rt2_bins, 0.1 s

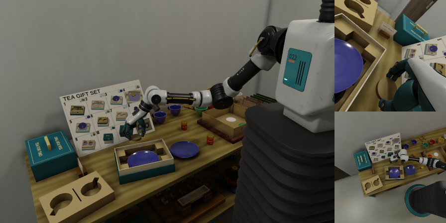R 511 -441 83, 0 0 -100, 99 11 0, 47, tips 15 15 125, 23 77 125, 6 77 125, -10 41 59, -21 41 54. Base. Camera 578 535 673, -20 -88 -43, -97 24 -3

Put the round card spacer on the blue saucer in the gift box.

0 127 137 144 128 128 116 169 128 128 128 128 128 128 128 128 128 128 128 128 128 128 128 128 128 128
